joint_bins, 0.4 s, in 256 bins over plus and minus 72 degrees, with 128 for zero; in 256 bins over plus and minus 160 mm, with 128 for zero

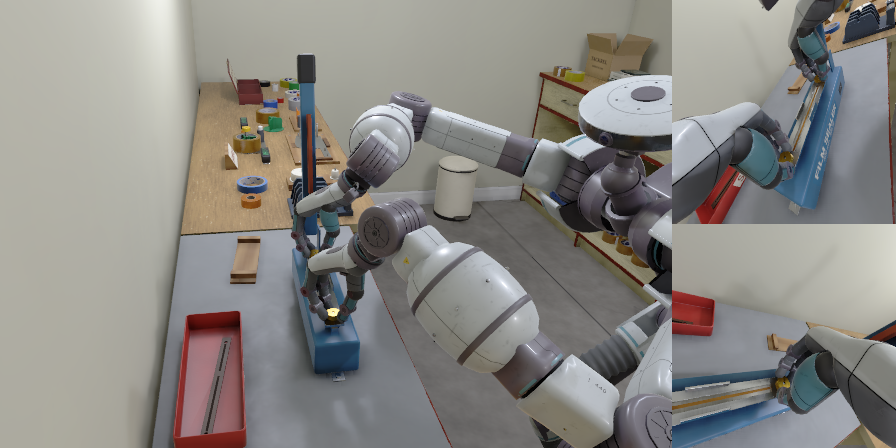R joints 141 38 -93 106 66 -101 102, 789 -135 109, -1 0 -100, 79 -61 -1, 14, tips 18 44 152, 34 77 154, 9 79 154. L joints 114 42 -58 102 79 -78 10, 792 96 107, 0 -1 -100, -70 71 -1, 14, tips 24 -42 153, 33 -80 154, 8 -74 153. Torso joints 266. Base. Camera 967 920 708, -18 -88 -45, -98 19 3

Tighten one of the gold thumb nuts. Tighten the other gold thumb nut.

127 132 129 131 126 135 116 37 125 121 130 128 133 129 128 133 130 129 128 127 132 119 126 144 37 129 136 129 128 123 129 128 124 129 128 128 128 128
